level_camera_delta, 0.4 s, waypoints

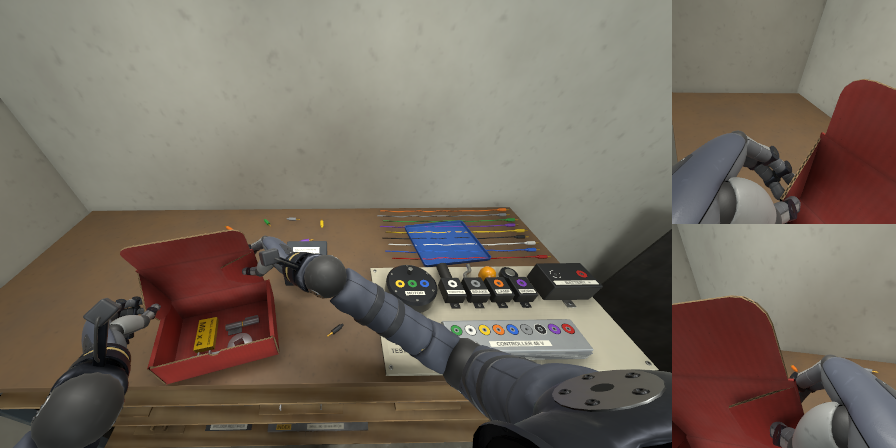R -199 440 374, -78 63 -1, -19 -23 95, 1, tips 15 41 122, 23 56 123, 9 57 123, -10 43 56, -22 42 51. L -357 440 272, 13 60 79, 97 8 -22, 6, tips 17 -41 123, 24 -65 126, 6 -59 124, -10 -43 56, -22 -42 51. Base. Head -22 40. Camera 1428, 0 64 77, 100 0 0

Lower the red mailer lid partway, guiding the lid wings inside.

R504511480514495503499t498521491i498488495m495484491r500500500l501500500 L510524477503536509530t498522500i499491498m500487501r500502507l501502506 B500500500
